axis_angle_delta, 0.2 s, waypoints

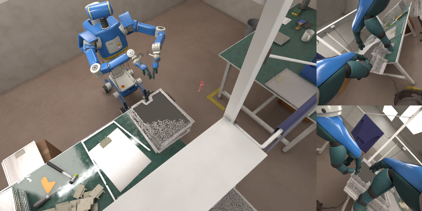R 690 5 216, 42 1 -91, 91 1 42, 96, tips 15 -12 123, 21 106 124, 4 106 125. L 689 91 175, 20 -16 -97, -74 62 -26, 0, tips 33 -78 95, 29 -110 122, 5 -40 63. Base. Camera 1718 -534 1470, -48 28 -83, 60 79 -8

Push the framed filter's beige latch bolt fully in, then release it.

right position: 0.0 0.1 0.0; rotation: -0.98 0.01 -0.20 0.1; thumb: 0.0 0.0 0.0; index: 0.0 0.0 0.0
left position: 0.0 0.1 0.0; rotation: -0.98 -0.09 -0.16 0.1; thumb: 0.0 0.0 0.0; index: 0.0 0.0 0.0; middle: 0.0 0.0 0.0
base: 0.0 6.2 0.0
